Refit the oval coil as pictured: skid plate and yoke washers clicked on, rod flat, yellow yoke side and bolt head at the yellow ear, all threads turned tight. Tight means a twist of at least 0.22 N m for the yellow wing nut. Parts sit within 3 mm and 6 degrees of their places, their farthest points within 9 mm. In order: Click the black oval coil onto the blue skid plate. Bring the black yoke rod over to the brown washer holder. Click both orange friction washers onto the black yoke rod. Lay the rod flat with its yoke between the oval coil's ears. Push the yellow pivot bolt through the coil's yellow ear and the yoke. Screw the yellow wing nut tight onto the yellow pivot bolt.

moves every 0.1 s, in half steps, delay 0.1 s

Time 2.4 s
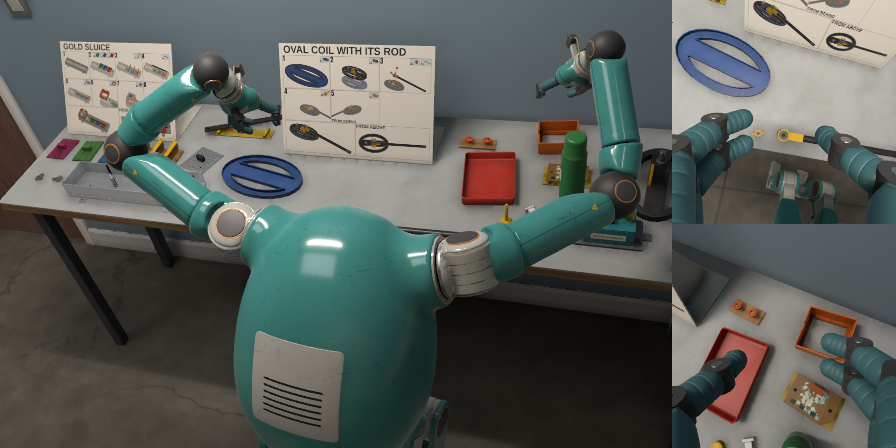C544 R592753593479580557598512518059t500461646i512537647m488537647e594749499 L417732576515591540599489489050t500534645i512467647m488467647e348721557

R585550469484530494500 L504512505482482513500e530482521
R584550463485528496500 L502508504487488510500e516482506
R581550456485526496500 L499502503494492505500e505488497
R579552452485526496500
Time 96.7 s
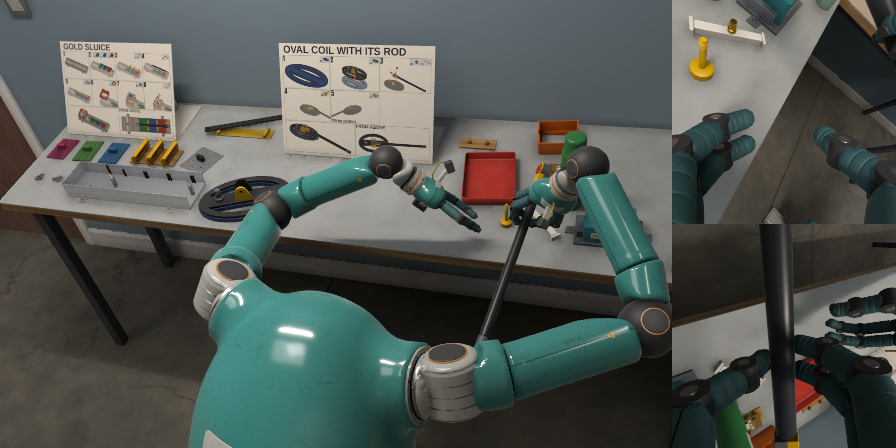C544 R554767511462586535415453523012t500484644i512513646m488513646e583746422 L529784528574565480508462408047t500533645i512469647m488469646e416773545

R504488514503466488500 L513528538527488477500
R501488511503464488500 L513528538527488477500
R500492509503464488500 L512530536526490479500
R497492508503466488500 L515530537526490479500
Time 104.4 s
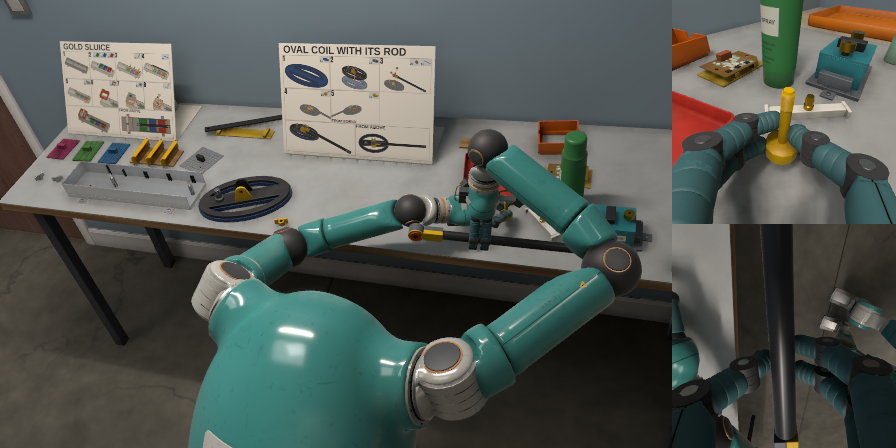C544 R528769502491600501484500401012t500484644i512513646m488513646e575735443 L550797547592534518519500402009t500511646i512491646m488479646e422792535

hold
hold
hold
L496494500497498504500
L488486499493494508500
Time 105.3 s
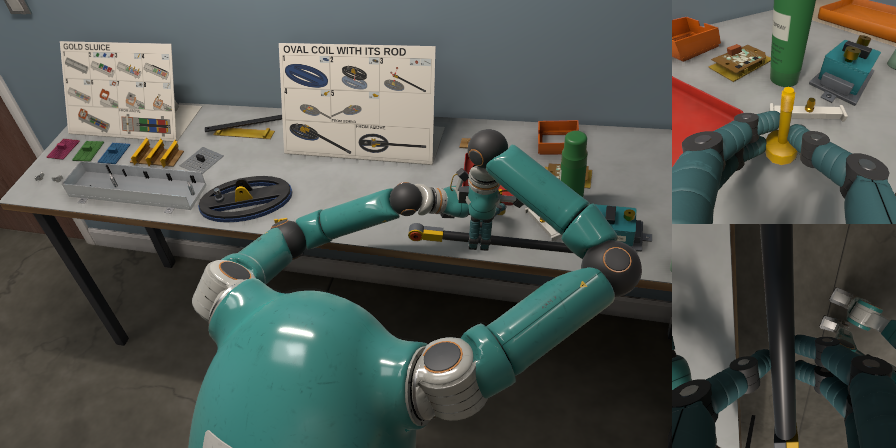C544 R528769502491600501484500401012t500484644i512513646m488513646e575735443 L544790547586546522528492404009t500511646i512491646m488479646e422786539

L459454497477482522500
L456458496477482522500
L452460496477482522500t500493497i500505498m500508498
L448464493477482522500m500507498
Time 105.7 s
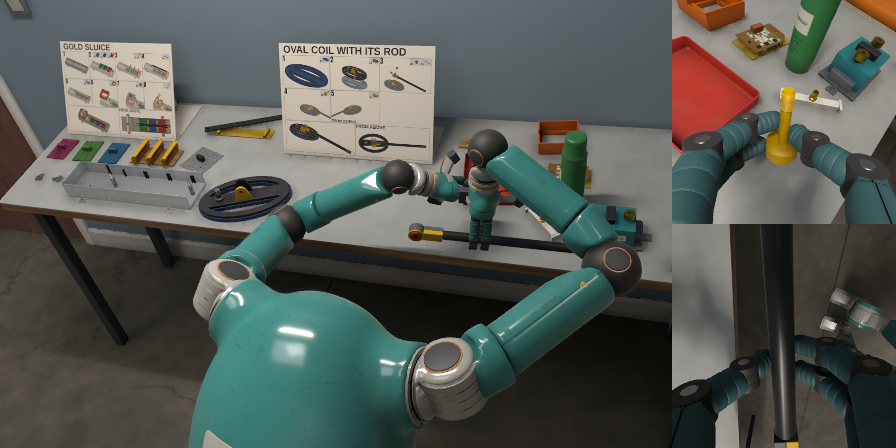C544 R528769502491600501484500401012t500484644i512513646m488513646e575735443 L534781546574563523543482412009t500511646i512491646m488479646e424777542

L445466491477482522500
L440470490477482522500t500492497i500506498m500508498
L436474490477482522500t500491497
L435476488479484521500
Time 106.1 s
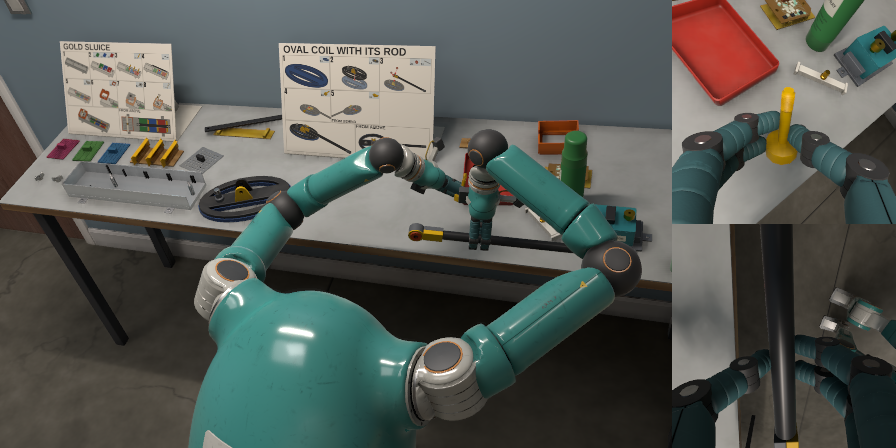C544 R528769502491600501484500401012t500484644i512513646m488513646e575735443 L521774544560577521558475423009t500511646i512491646m488479646e424769545

L430480487477484522500e478458515
L424484485477482522500e463444520
L423488481478482524500e456440519
L425492478477482522500e456442514
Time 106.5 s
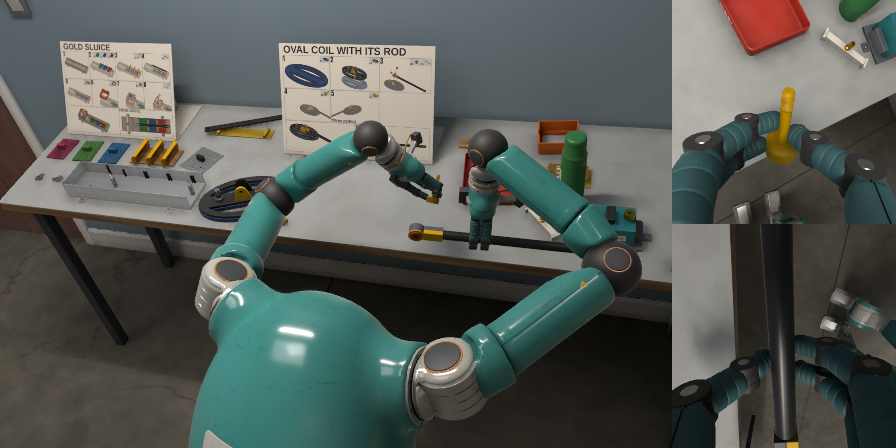C544 R528769502491600501484500401012t500484644i512513646m488513646e575735443 L505771541545588514572474435009t500510646i512491646m488479647e416758548

L430494473477482522500e454444510
Rt500528485m500477488 L435498469477482522500e457446507
L440500466477482522500e460446503
L443504463477484522500e465456501
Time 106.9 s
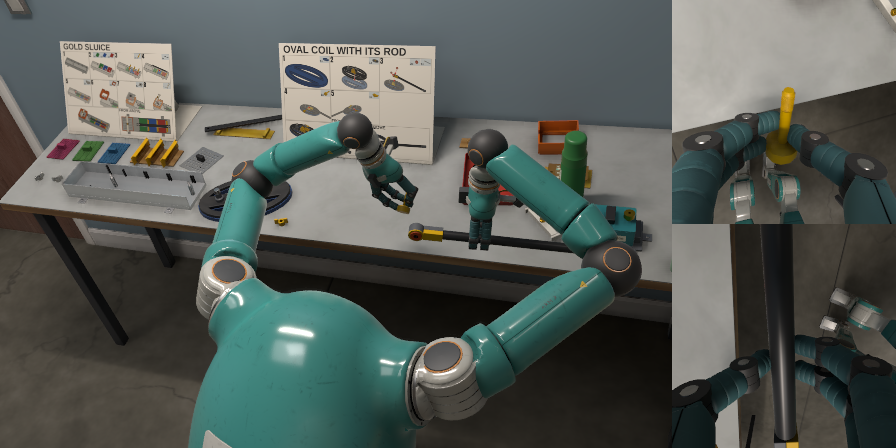C544 R528769502491600501484500401012t500484644i512513646m488513646e575735443 L490770534529596504584477451009t500510646i512491646m488479647e407747550

L447506458477484522500e473468499
L453510456475482523500e475470498
L456512452475482523500t500493497i500505498
L458516449477482522500t500492497i500506498
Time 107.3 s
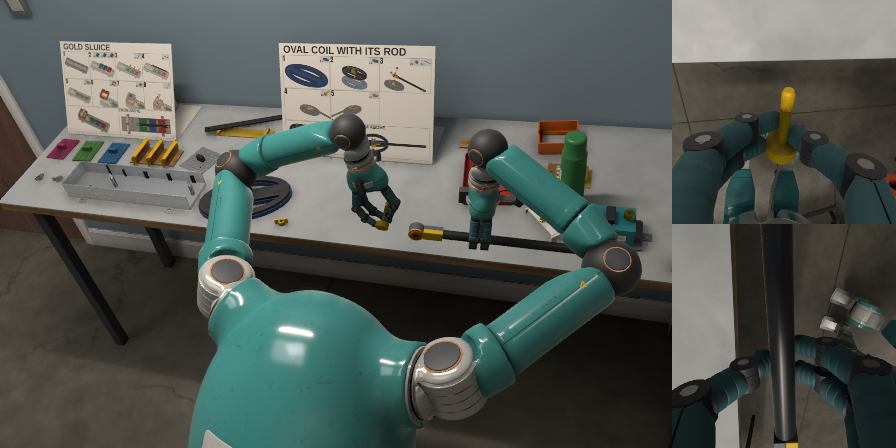C544 R528769502491600501484500401012t500484644i512513646m488512646e575735443 L478772525513599489593484466009t500510646i512491646m488479647e402740549

L464520446477482522500t500494498i500504499m500507498
L468520446477482522500
L469518448479484521500
L472516454482486517500t500494497i500504498
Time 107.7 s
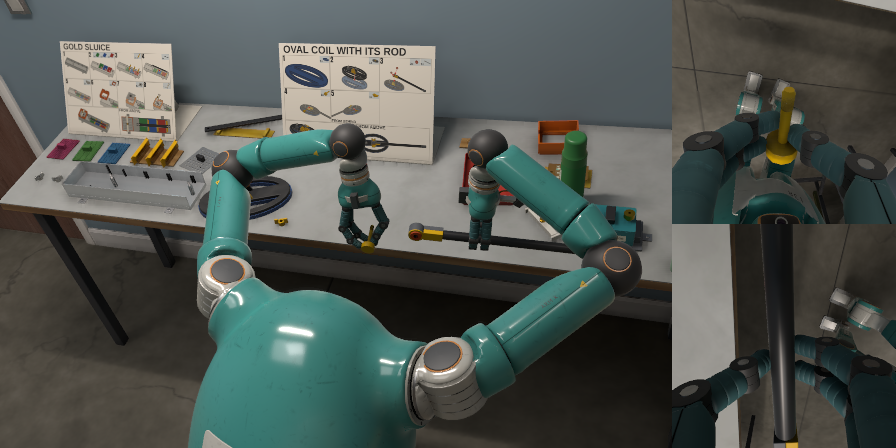C544 R528769502491600501484500401012t500484644i512513646m488512646e575735443 L470776513500597474598495481009t500511646i512491647m488479647e401743549

L479512465486490513500
L488508479491494509500
L496504491
L498500496498498501500
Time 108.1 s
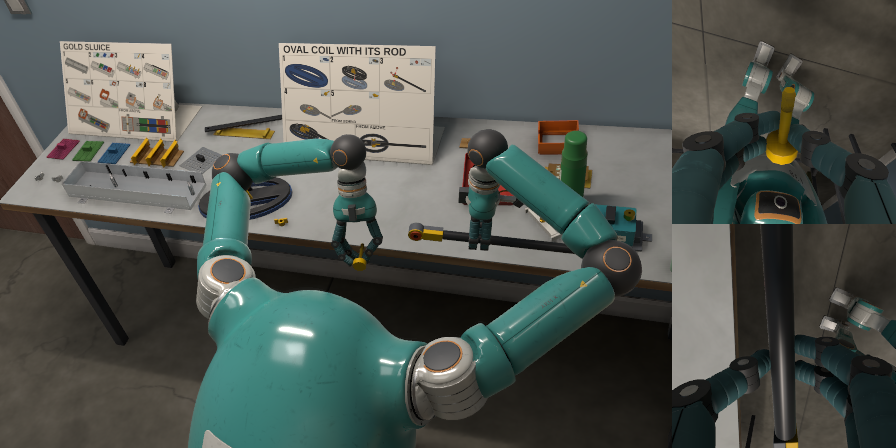C544 R528769502491600501484500401012t500484644i512513646m488512646e575735443 L466778506494594465599502488009t500511646i512491646m488479647e401744549

hold
hold
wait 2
L501500502
hold
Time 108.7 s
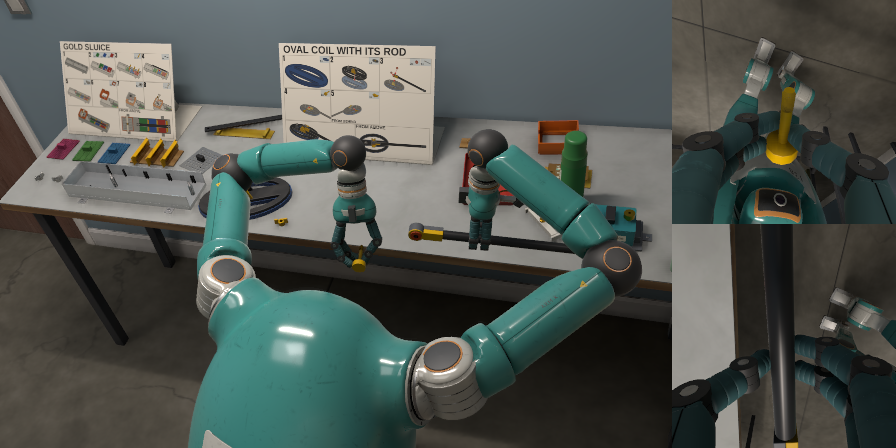C544 R528769502491600501484500401012t500484644i512513646m488512646e575735443 L466778506494593465599502489009t500511646i512491646m488479647e400744549

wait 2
B501501500
B501503501
B502506502
B503509503
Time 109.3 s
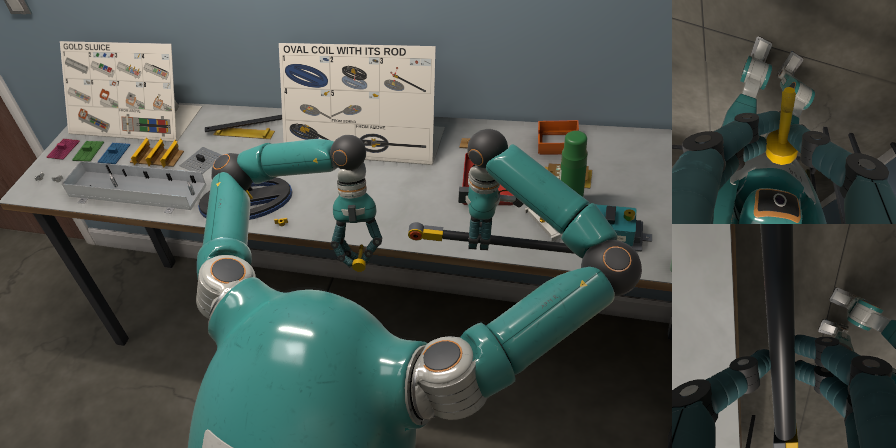C544 R527769502491600501484500401012t500484644i512513646m488512646e574735445 L465778506494593465599502489009t500511646i512491646m488479647e399744550

B504511503
B505514504
B506517505
B506520506
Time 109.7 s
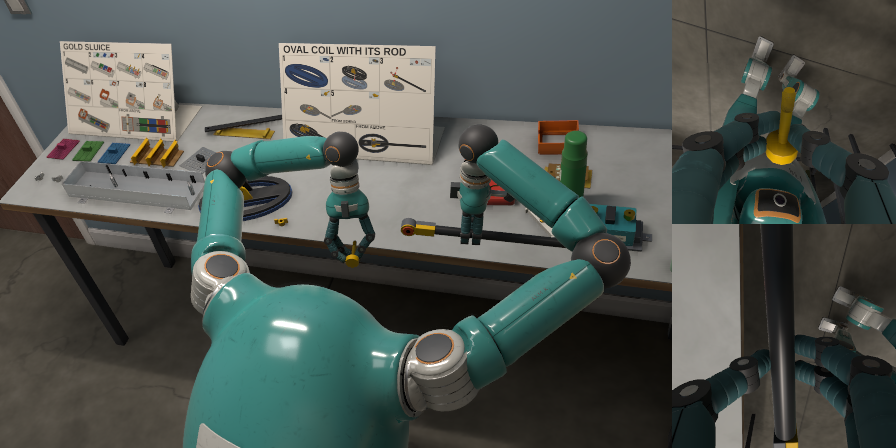C544 R523769508491600501486500401012t500484644i512513646m488512646e569735451 L461778511495593465599502490009t500511646i512491646m488479647e394744555

B507523507
B508525508
B509527509
B510529509
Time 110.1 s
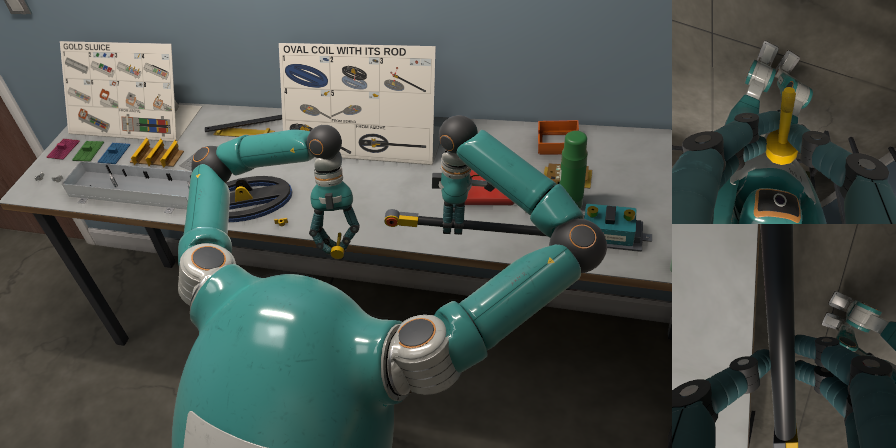C544 R514769518491600501488500401012t500484644i512513646m488512646e561735463 L451778520496593465600502492009t500511646i512491646m488479647e383744562

B510531509
B511532510
B511534511
B512536511
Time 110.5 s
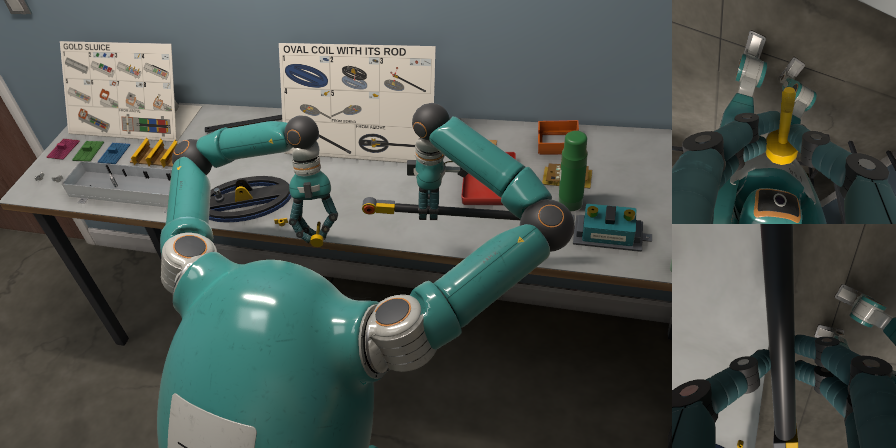C544 R501769531491600501491500400012t500484644i512513646m488512646e550735478 L439778531497593465600502495009t500511646i512491646m488479647e369744572

B512537511
B512538511
B512539512
L500500500 B513539512
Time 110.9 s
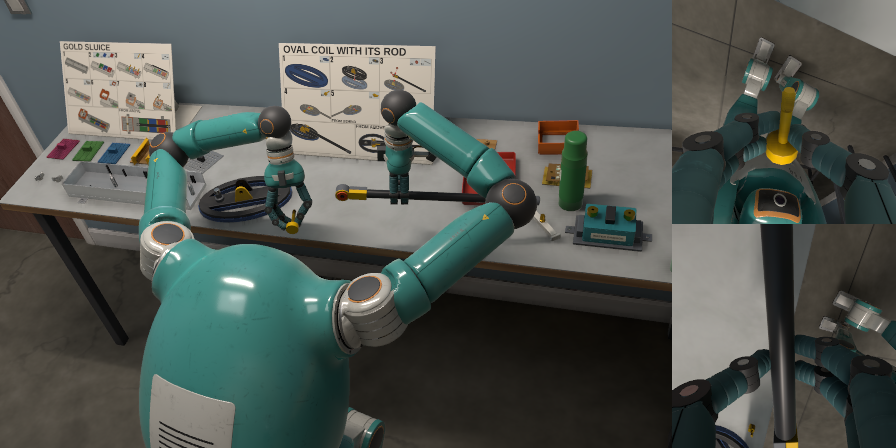C544 R486769546491600501494500400012t500484644i512513646m488512646e537735495 L424778544498593464600502498009t500511646i512491646m488479647e352744582

B513539512
B513540512
B513540512
B513539512
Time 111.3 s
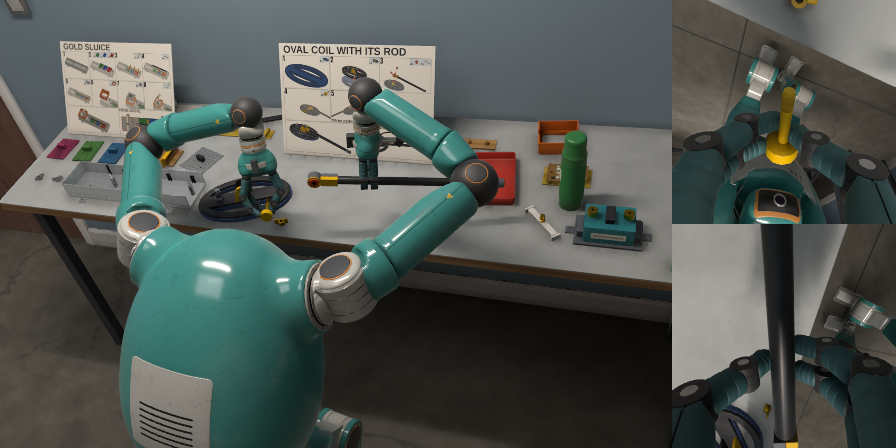C544 R469769562491600500498500400012t500484644i512513646m488512646e522735512 L407778557499593464600502502009t500511646i512491646m488479647e334744593

B512538512
B512538512
B512536511
B512535511
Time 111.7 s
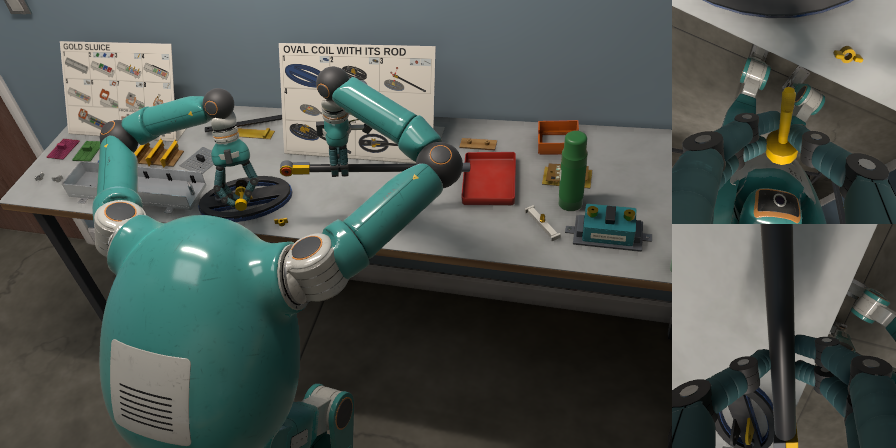C544 R453769576491600500501500400012t500484644i512513646m488512646e507735528 L391778570501593464600502506009t500511646i512491646m488479647e317744602

B511534510
B510533510
B510531509
B509528509
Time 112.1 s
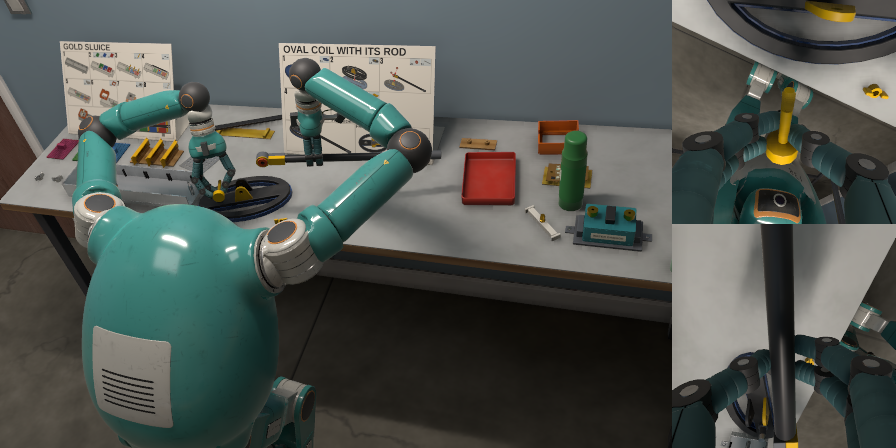C544 R438769588491600499505500400012t500484644i512513646m488512646e494735542 L376778580502593464600502509009t500511646i512491646m488479647e302744610

B509526508
B508524507
B507521507
B506519506
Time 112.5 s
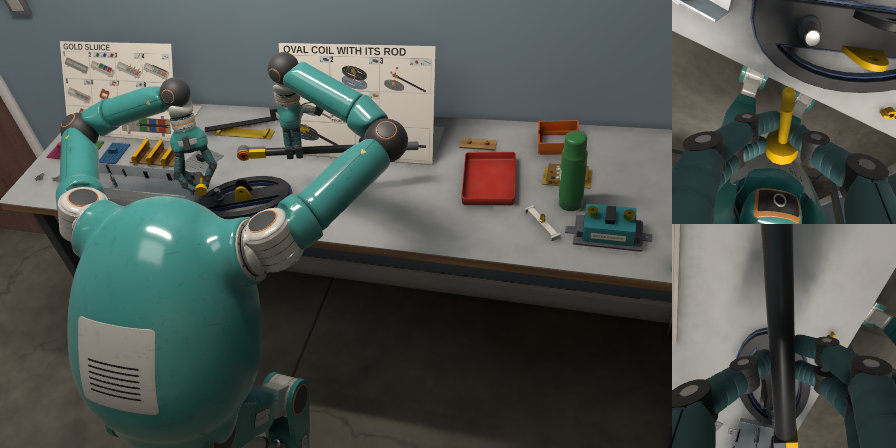C544 R426769597491600499507500400012t500484644i512513646m488512646e484735552 L365778587503593464599502511009t500511646i512491646m488479647e290744615

B505516505
B505513504
B504511503
B503508502
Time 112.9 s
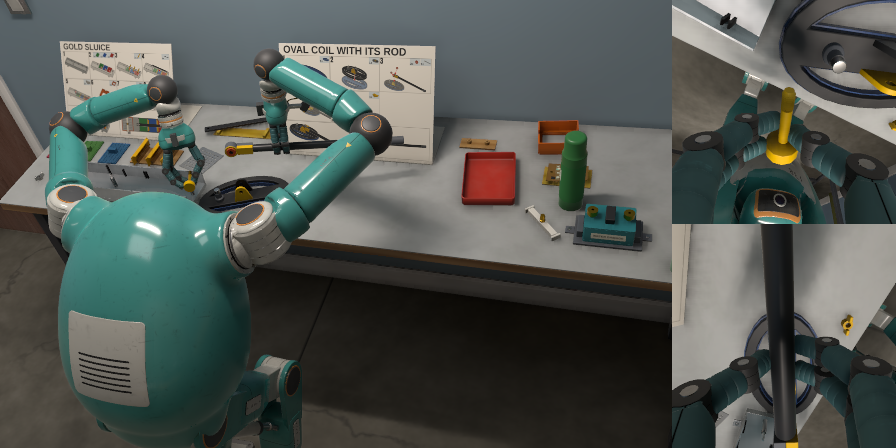C544 R419769602491600499508500400012t500484644i512513646m488512646e478735557 L358778591503593465599502513009t500511646i512491646m488479647e283744618

B501505502
hold
hold
hold
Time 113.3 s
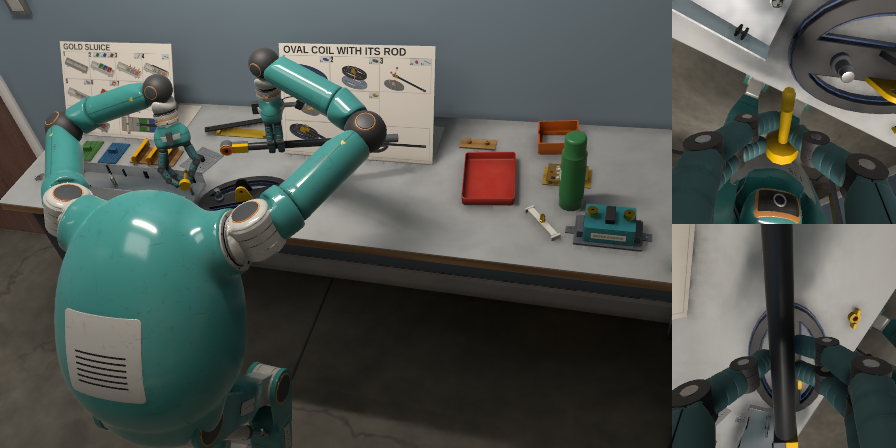C544 R417769603491600499509500400012t500484644i512513646m488512646e477735558 L356778592503593465599502513009t500511646i512491646m488479647e282744619

hold
hold
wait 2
R500508500 L503498492
R502520499499500498500 L507496481
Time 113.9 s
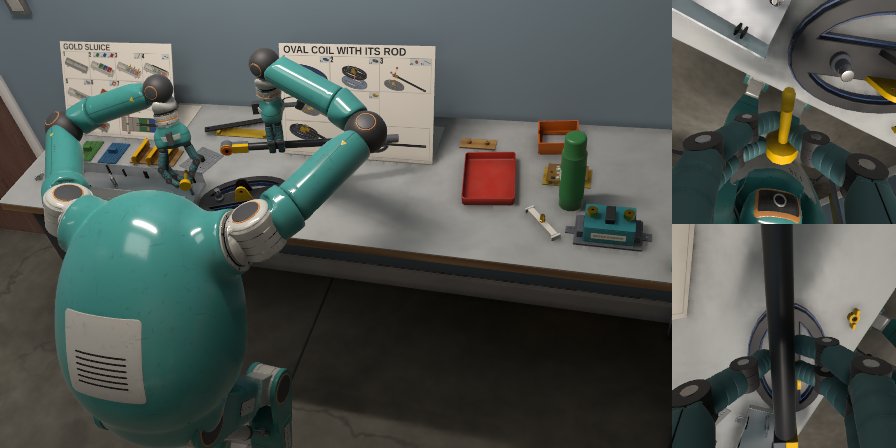C544 R417769603491600499509500400012t500484644i512513646m488512646e477735558 L356778592503593465599502513009t500511646i512491646m488479647e282744619

R503538496498500496500 L513494465
R503552496499498494500 L520490449500502500500
R503560496498498492500 L532490432
R503558496499498494500i500475488m500478489 L545492426500502500500
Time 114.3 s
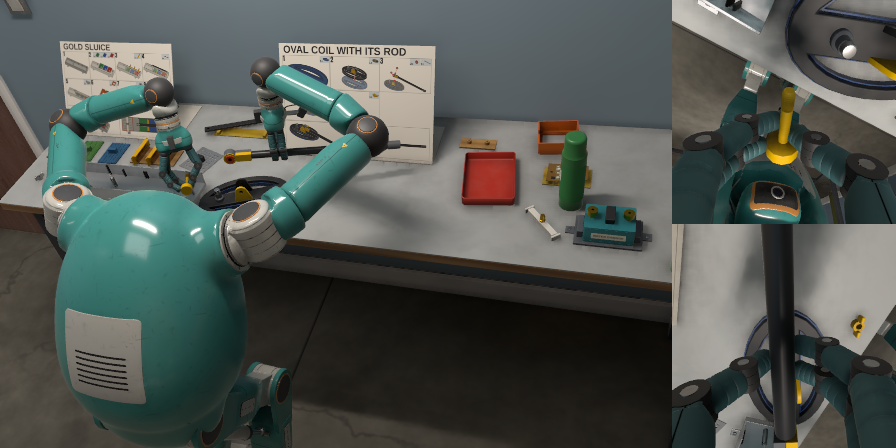C544 R418778603494600498510499400012t500484644i512513646m488512646e477740558 L360776583503594465599502512009t500511646i512491646m488479647e289743621

R503544496500498496500 L565504441
R502526499 L581516464498504501500
R502512499499500498500 L583530499
R500502500 L576538526499502498500
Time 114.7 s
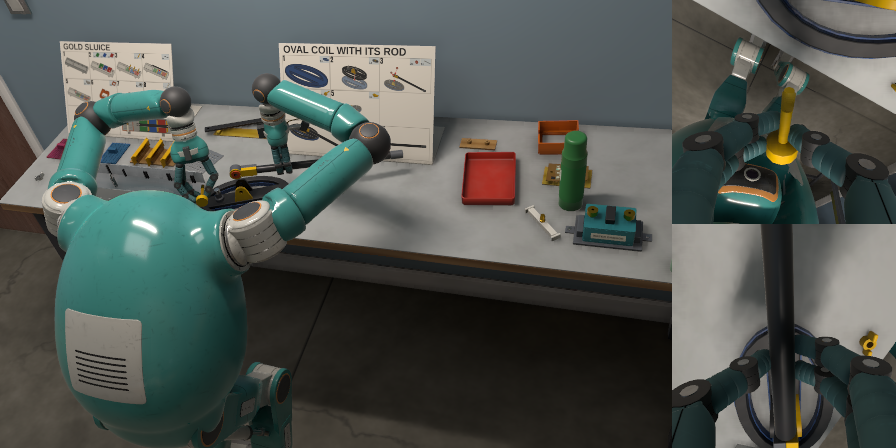C544 R418787602497600498510498401012t500484644i512513646m488513646e478743558 L374778573501593464599502510009t500511646i512491646m488479647e309744622

L560534538501502497500m500508498
L546528536t500493497m500509497
L530520526t500494498m500508498
L517512517i500503499m500507498
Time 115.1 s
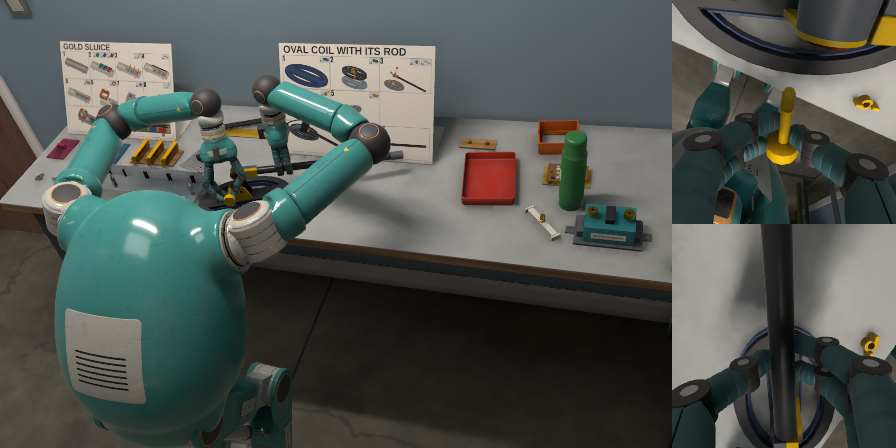C544 R418787602497600497510498401012t500484644i512513646m488513646e478743558 L387785580501593464600502509009t500511646i512491646m488480646e316748622

hold
L501502502
hold
hold
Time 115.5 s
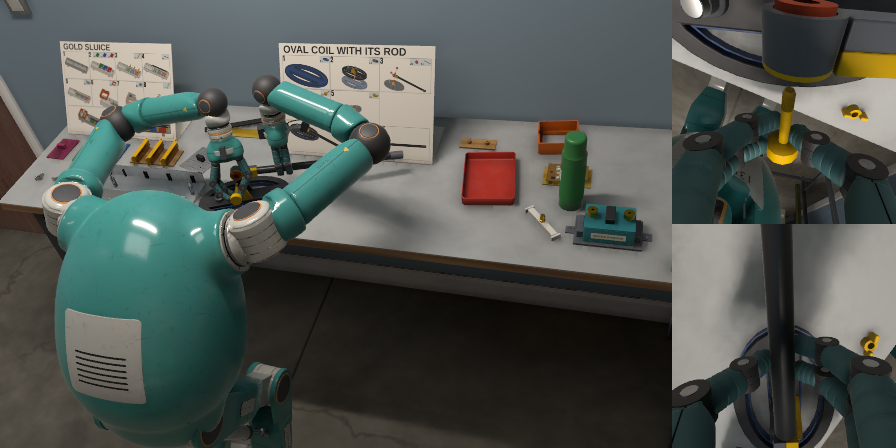C544 R418787602497600497510498401012t500484644i512513646m488513646e478743558 L388786581502594465600501509009t500511646i512491646m488480646e316748622

hold
hold
L501498497
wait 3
R500504500 L500508500
R499510498 L499518503
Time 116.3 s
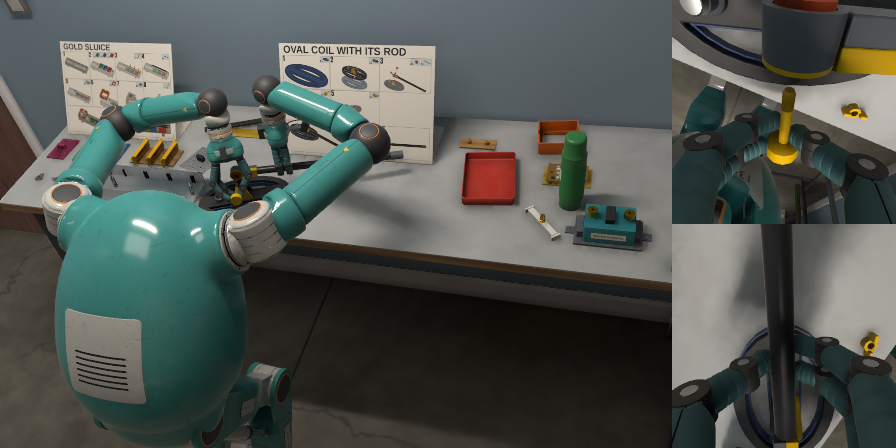C544 R418787602497600497510498401012t500484644i512513646m488513646e478743558 L388786581502594465600501509009t500511646i512491646m488480646e316749622

R499516498502502499500 L499522503502502499500
R500520500 L501520502
R502518499 L501512502
R499512498
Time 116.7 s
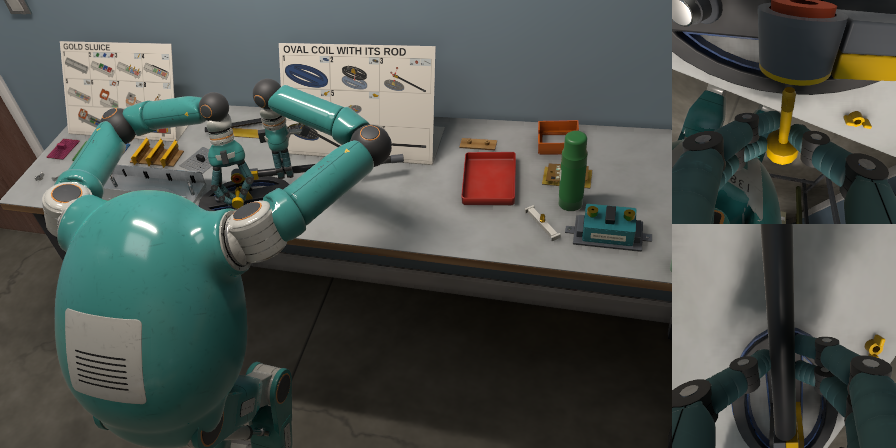C544 R418790602497600498509499400012t500484644i512513646m488513646e478745558 L388790582502594465600501508009t500511646i512491646m488480646e316751622

R499506498 L500500500
R500502500
hold
hold
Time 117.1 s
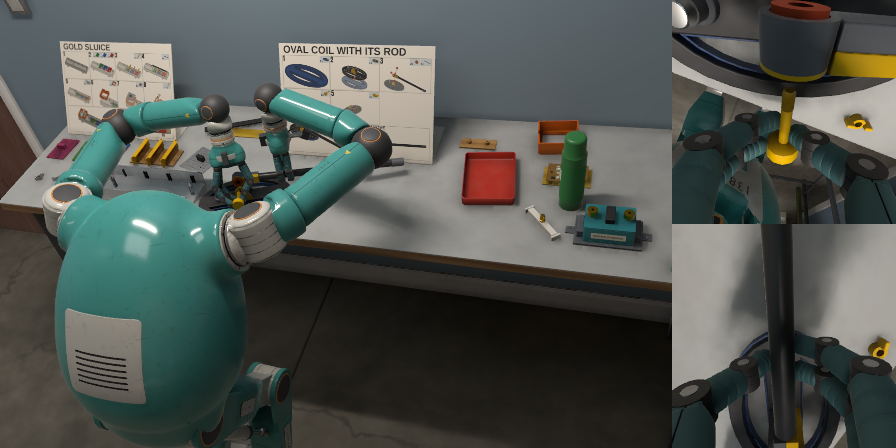C544 R418792602497600498509499400012t500484644i512513646m488513646e478746558 L388790582502594465600501508009t500511646i512491646m488480646e316751621

R500502500 L500502500
R500504500e500498500 L501504502
R500506500e500498500 L499508503
R500504500e500500500 L500510504
R500504500e500500500 L500512504498498501500
